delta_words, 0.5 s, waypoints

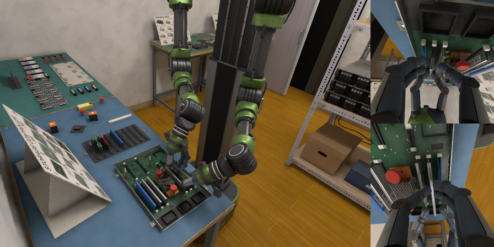R 18 643 630, 8 99 -8, 77 -1 64, 0, tips 0 -9 144, 12 8 146, -12 8 146. L 63 643 575, -40 77 49, -77 0 -63, 23, tips 0 21 146, 12 -19 147, -12 -20 147. Base. Camera 702, 4 57 82, 100 -7 0

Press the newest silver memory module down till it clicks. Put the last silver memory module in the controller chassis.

R right 0t500521488i500481490m500483491 L right 14 up 28 near 18 open 1t500500500i500500500m500500500
